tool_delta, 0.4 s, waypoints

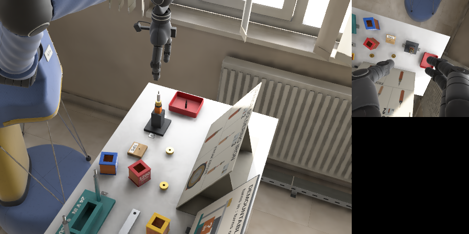R -12 885 1188, 0 100 -1, 16 1 99, 80, tips 0 -52 176, 15 50 177, -15 50 178. Camera 1182, 3 69 73, 100 -5 0

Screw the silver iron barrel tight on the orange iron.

done
